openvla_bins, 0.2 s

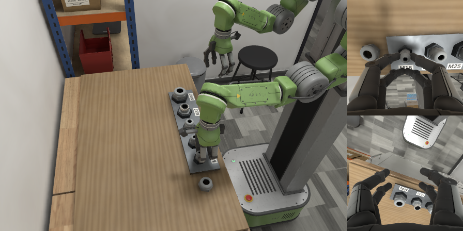R 179 -195 1158, -1 69 72, 56 60 -57, 65, tips 18 -40 147, 18 40 147, -18 40 147, -18 -40 147. L 104 127 949, -1 69 72, -13 -72 68, 16, tips 19 16 146, 18 -16 146, -18 -6 142, -18 6 142. Base. Camera 832, 1 -69 -72

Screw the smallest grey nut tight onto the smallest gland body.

128 128 128 128 128 128 131 128 128 128 128 128 128 128 128 128 128 128 128 128 131 125 128 165 167 2 128 128 128 128 128 128 128 128 128 128 128 128 128 128 128
